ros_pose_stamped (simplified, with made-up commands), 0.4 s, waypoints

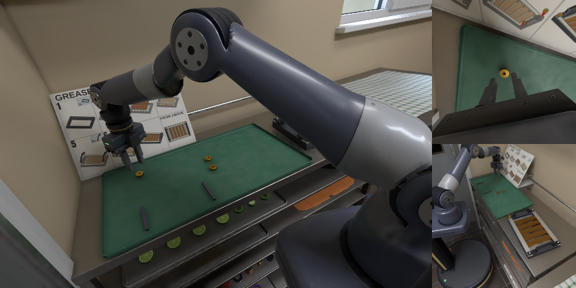R 471 501 57, 0 0 -100, 78 -63 -1, 33. Base. Camera -83 298 417, 85 -9 -52, -17 -98 -10
pose: {position: {x: 0.4711, y: 0.5008, z: 0.0574}, orientation: {x: -0.903, y: -0.431, z: 0.001, w: 0.003}}
gripper: {position: 0.0335}
base: {forward: 0.0000, left: 0.0000, turn_left: 0.000}

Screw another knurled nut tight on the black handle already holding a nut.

pose: {position: {x: 0.4719, y: 0.5004, z: 0.0206}, orientation: {x: -0.903, y: -0.430, z: 0.001, w: 0.003}}
base: {forward: 0.0000, left: 0.0001, turn_left: 0.000}
